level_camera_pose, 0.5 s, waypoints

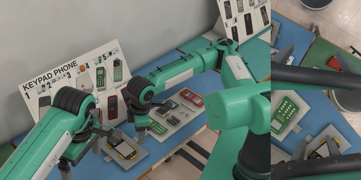R 18 927 860, 0 100 0, 13 0 -99, 50. L -129 720 558, 0 100 0, -46 0 -89, 110. Camera 987, 0 64 77, 100 0 0
R504732465500600500513500401050 L468680390500600500454500411110

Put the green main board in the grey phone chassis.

R513733480500600500455500410050
